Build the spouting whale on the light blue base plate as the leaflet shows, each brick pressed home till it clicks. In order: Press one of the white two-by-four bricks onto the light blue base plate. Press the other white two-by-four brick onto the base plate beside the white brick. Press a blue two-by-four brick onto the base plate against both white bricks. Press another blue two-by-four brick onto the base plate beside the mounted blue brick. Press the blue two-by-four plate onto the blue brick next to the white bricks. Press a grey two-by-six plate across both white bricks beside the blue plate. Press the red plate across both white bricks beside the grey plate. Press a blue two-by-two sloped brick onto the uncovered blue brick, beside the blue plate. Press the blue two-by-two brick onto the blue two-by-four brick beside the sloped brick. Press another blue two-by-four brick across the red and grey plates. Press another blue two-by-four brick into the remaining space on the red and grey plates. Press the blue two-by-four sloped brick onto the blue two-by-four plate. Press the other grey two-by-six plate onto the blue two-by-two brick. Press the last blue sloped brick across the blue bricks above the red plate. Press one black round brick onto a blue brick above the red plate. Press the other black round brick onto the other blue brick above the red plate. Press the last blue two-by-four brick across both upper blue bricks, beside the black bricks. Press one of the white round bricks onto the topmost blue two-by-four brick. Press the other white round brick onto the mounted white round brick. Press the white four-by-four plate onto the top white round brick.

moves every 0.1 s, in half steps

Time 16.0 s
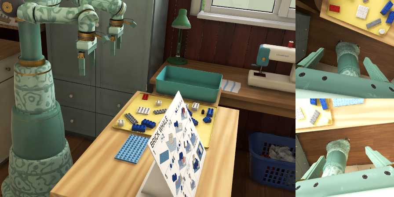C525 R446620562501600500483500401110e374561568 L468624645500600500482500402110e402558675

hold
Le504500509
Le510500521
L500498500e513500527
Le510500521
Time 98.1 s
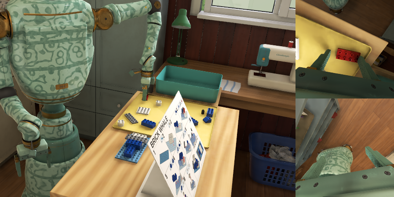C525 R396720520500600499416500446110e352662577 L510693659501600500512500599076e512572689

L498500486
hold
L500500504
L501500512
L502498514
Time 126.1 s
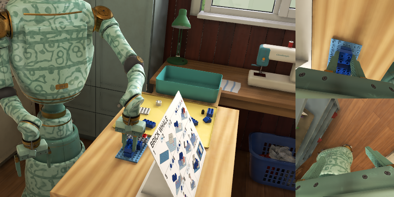C525 R396720520500600499416500446110e352662577 L494687522500600500405500530031e493623594

L500502500
hold
hold
L500508500
L500516500
L500522500
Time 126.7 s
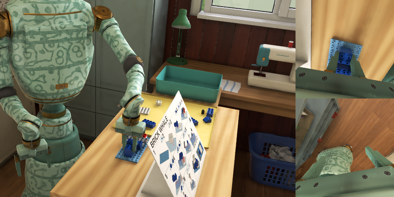C525 R396720520500600499416500446110e352662577 L495688521501600500405500530031e492623593

L500524500
L499524502
hold
L499516502
L499508502
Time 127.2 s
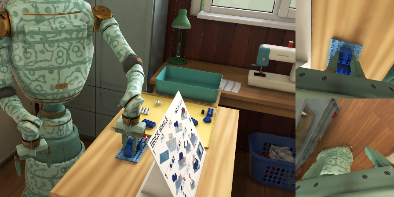C525 R396720520500600499416500445110e351662577 L495688521501600500405501530031e492623593

L499500502
L499496502
hold
hold
L500496500
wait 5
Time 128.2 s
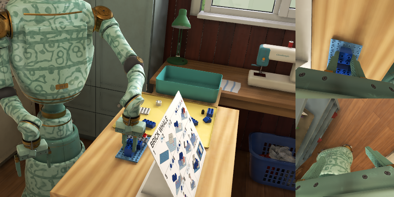C525 R397720520500600499416500446110e352662577 L495688521500600500405500530031e493624594

L497496501
hold
L500498500
hold
L500500500
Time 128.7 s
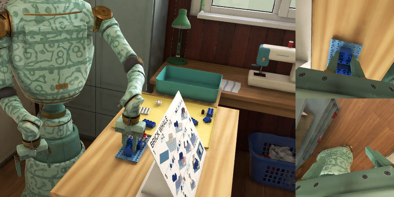C525 R397720520500600499416500446110e352662577 L494688521500600500405500530031e493623594

L499502502
L499502502500500500510
hold
hold
hold
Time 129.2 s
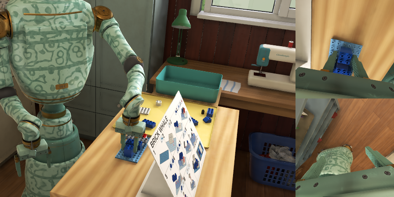C525 R397720520500600499416500446110e352662577 L494688521500600500405500530041e492624594

L499492502
L499478502
L504464511
L511456532
L522462564500502500500
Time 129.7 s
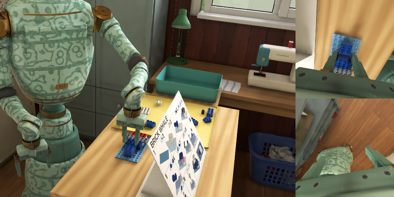C525 R396720520500600499416500446110e352662577 L496680526501600499405501530041e497623597

L532472597500504500500
L537484614502508501536
L539492620502512501500
L539498622502514501500
L539504622502516501500
